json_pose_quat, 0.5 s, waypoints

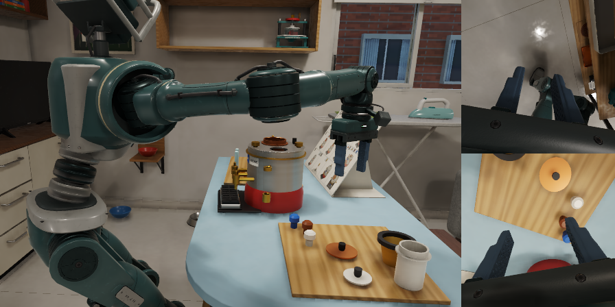R 464 -472 203, 0 0 -100, -100 7 0, 66. L 402 401 192, 0 0 -100, 35 -94 0, 34. Base. Camera -229 -949 428, 56 79 -24, 82 -58 2
{"right": {"position": [0.464, -0.472, 0.203], "rotation": [0.001, -0.682, 0.731, -0.001], "gripper": 0.066}, "left": {"position": [0.402, 0.401, 0.192], "rotation": [0.002, 0.984, 0.179, 0.001], "gripper": 0.034}, "base": [0.000, 0.000, 0.000]}

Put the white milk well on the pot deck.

{"right": {"position": [0.433, -0.631, 0.165], "rotation": [0.000, -0.682, 0.731, -0.003]}}
